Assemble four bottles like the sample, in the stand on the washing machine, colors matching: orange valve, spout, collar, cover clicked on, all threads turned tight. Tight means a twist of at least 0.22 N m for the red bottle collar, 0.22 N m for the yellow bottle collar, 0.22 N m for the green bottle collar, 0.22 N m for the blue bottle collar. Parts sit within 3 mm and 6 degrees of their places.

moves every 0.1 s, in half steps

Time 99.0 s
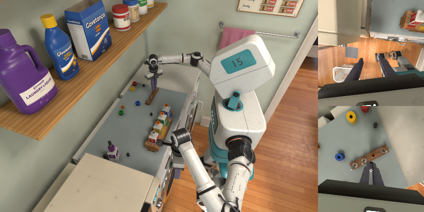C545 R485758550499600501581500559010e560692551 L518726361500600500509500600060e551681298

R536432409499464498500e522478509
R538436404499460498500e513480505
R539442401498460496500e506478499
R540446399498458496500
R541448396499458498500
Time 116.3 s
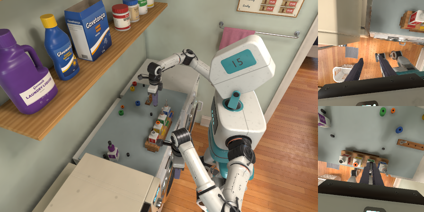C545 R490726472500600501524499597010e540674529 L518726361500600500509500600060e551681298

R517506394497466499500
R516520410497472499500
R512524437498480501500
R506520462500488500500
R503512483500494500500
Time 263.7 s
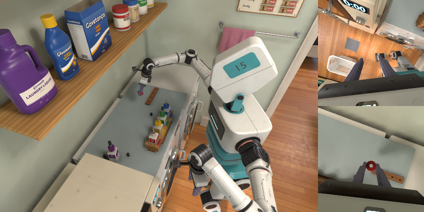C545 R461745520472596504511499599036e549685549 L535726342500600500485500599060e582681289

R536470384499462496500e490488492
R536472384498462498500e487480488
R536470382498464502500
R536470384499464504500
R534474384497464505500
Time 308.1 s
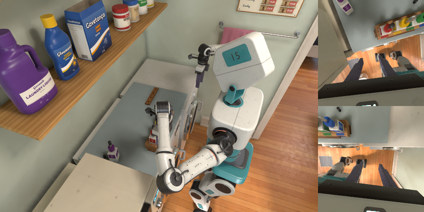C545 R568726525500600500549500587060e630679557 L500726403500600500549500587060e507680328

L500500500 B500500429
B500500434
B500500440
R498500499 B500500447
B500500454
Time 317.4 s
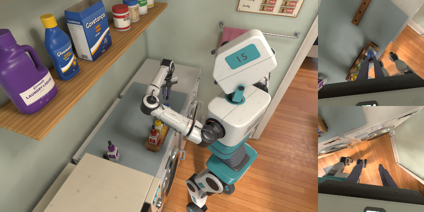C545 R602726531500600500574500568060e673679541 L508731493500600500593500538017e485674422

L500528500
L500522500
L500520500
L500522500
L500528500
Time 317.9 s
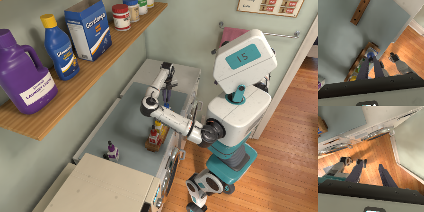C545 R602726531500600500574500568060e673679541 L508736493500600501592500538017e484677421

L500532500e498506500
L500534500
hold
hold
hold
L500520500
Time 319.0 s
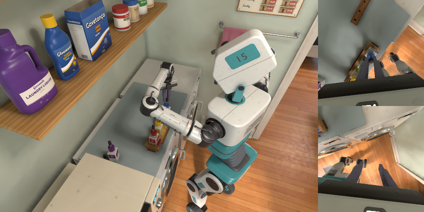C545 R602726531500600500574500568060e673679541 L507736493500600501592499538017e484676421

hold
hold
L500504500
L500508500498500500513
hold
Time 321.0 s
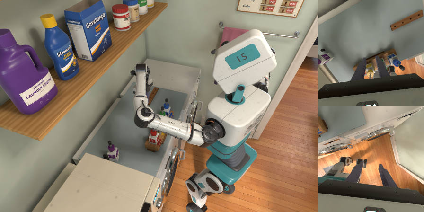C545 R602726531500600500574500568060e673679541 L470728474501600501555499583036e479675402

L397520432498448500500
L401522429499448502500e493512454
L405524428499446502500e497510453
L408526423500446502500
L411530421500446500500
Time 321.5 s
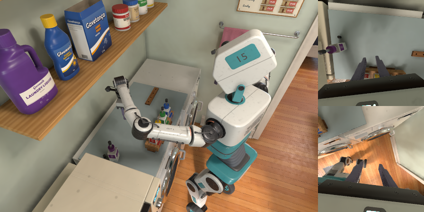C545 R602726531500600500574500568060e673679541 L442735454500600500506499600036e477680389

L414534418500446500500
L420538416499446502500
L423540411499446502500
L429546410500446500500
L433550409500448500500
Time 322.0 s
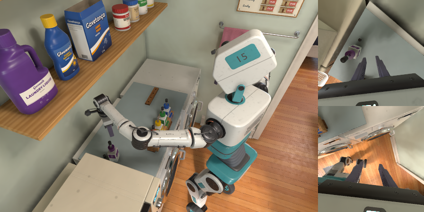C545 R602726531500600500574500568060e673679541 L421746429501600500455500589036e477686380

L440558412499450502500
L449568418499454502500
L462576435500466502500
L476576459500478502500e497522495
L489562480500488500500
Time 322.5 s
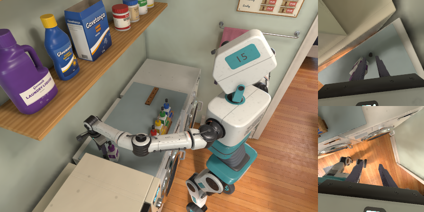C545 R602726531500600500574500568060e673679541 L410766412500600500428500569036e476694377

L497542495
L500522500
hold
hold
hold
hold
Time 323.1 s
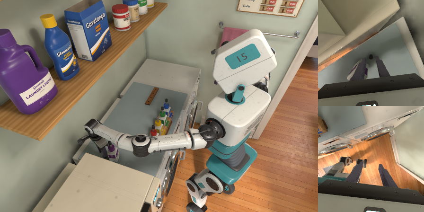C545 R602726531500600500574500568060e673679541 L410770411500600500428500569036e476696377

L500514502498500500500
L500530502
L500534502
L500530500
L500524500500500502500
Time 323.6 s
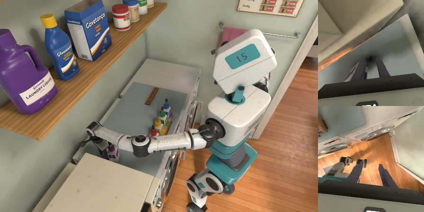C545 R602726531500600500574500568060e673679541 L410777412500600499428500569036e476698378

L500518500
L500510500
hold
hold
L500498500500500500464
hold
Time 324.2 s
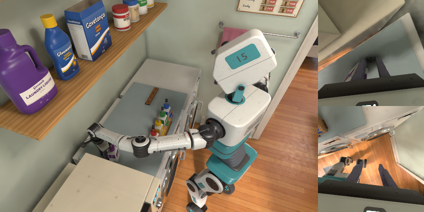C545 R602726531500600500574500568060e673679541 L410779412499600500428500569036e476699377

L500500500
hold
hold
hold
L500476500
L500448502500502500500
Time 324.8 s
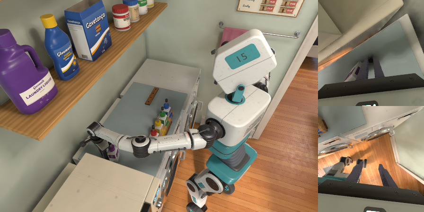C545 R602726531500600500574500568060e673679541 L410775412499600500428500569017e476698377

L506418509500506500500
L512400518500512500500
L524396533500522498500
L538404548500532498500
L553416557500540500500e504464499
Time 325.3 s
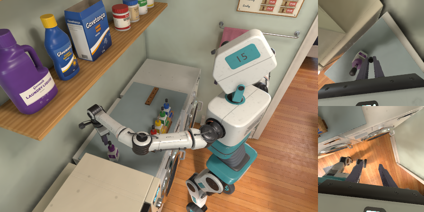C545 R602726531500600500574500568060e673679541 L417749421499600500444499583017e477689376

L564426561500544500500
L574436560500546498500
L580446561500548498500
L588456557500548498500
L595462553500546498500
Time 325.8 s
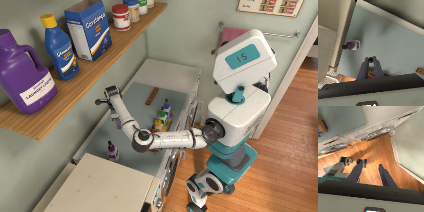C545 R602726531500600500574500568060e673679541 L439733437499600500486500599017e478683375

L600466550501544498500
L605472545501544496500e503484503
L607480542499542496500e503482505
L610484539500540498500e501484512
L611488535501540498500e500488516
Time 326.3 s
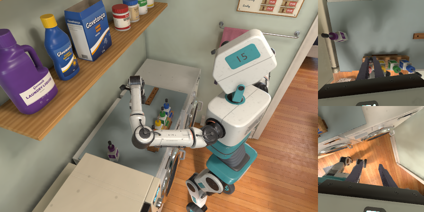C545 R602726531500600500574500568060e673679541 L469726448499600500527501596017e479679376

L610492531501538498500e500488518
L603498527499534496500e499488521
L590502522499528496500e499488523
L567506515501520498500
L543504508501512498500
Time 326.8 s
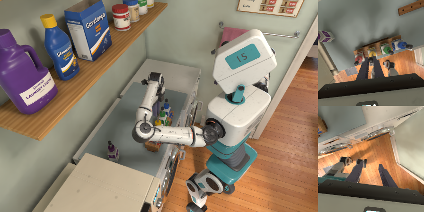C545 R602726531500600500574500568060e673679541 L492726453499600500551500586017e479676381

L522502505
hold
hold
L498500500500500500500
L498504500
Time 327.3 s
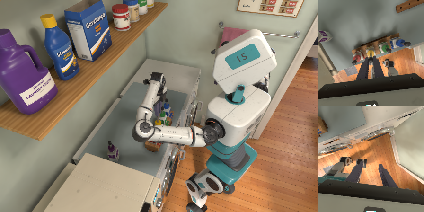C545 R602726531500600500574500568060e673679541 L494726454500600500552500585017e479675382

L500518500
L500534498
L498538499
L498534500
L500530500
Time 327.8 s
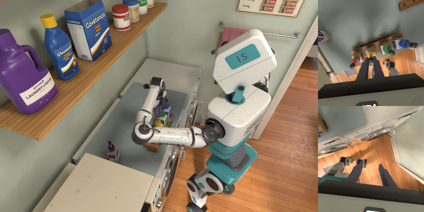C545 R602726531500600500574500568060e673679541 L494735454500600500552500585017e478679381

L502528500
L500526500
L500532500
L498534499
hold
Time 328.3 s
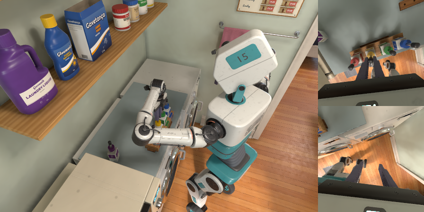C545 R602726531500600500574500568060e673679541 L494737454499600501552500585018e478680381

L500528498
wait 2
L500518498
L500508498
L500500500
L500494500
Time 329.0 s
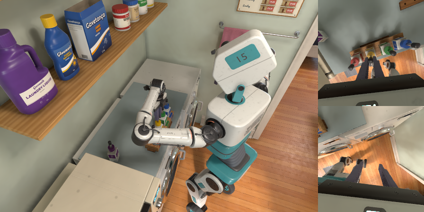C545 R602726531500600500574500568060e673679541 L494737454500600500552500585017e478680381

hold
L500494500
Le502490500
hold
hold
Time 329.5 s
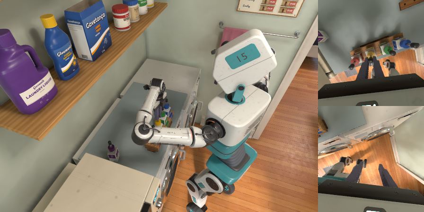C545 R602726531500600500574500568060e673679541 L494736454500600500552500585017e478679381

L500504500
L500508500500500500513
hold
hold
hold
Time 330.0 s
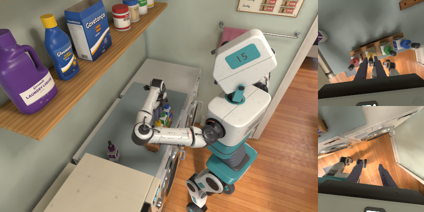C545 R602726531500600500574500568060e673679541 L494737454500600500552500585030e478679381

hold
hold
L500498500500500500530
L500478500
L503454497
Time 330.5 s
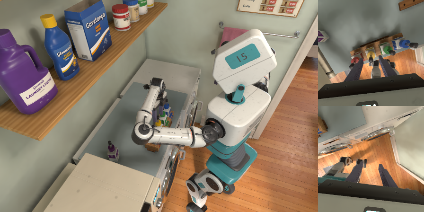C545 R602726531500600500574500568060e673679541 L494734454500600500552500585060e478679381

L515440484
L530434470
L546432452
L557436439e516476465
L559450438e516480465
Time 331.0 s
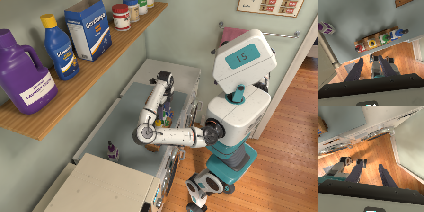C545 R602726531500600500574500568060e673679541 L505716442499600501552500585060e481673375

L552464444e514488472
L540480460e507494480
L526494473e505498485
L513502487
hold
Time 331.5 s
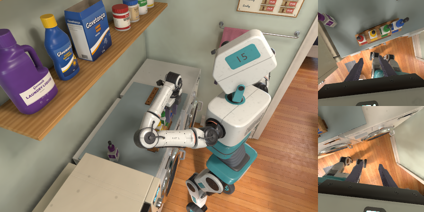C545 R602726531500600500574500568060e673679541 L513712434499600501552500585060e483671370

hold
hold
hold
hold
hold
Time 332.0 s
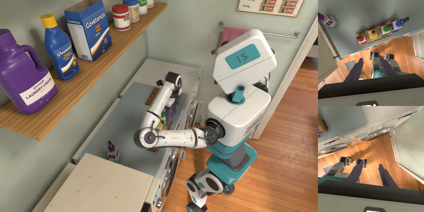C545 R602726531500600500574500568060e673679541 L513712434500600500552500585060e483671370

hold
hold
hold
hold
hold
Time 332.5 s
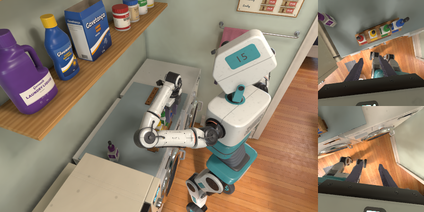C545 R602726531500600500574500568060e673679541 L513712434500600500552500585060e483671370

done
